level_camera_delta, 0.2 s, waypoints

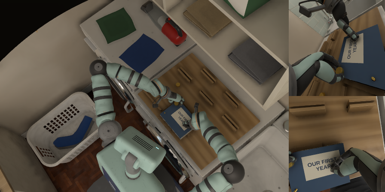R 1 1573 455, -73 62 28, 58 79 -22, 0, tips 13 33 104, 18 41 105, 4 37 103. L -41 1572 571, -2 100 0, -100 -2 9, 18, tips 13 -25 104, 19 -55 105, 5 -56 105. Base. Camera 2485, -12 92 36, 99 13 0

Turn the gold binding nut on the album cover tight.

R499503500500500501500t500503499i499497499m499504501 L502500502500545498485t500488497i499505499m500506498 B500500500
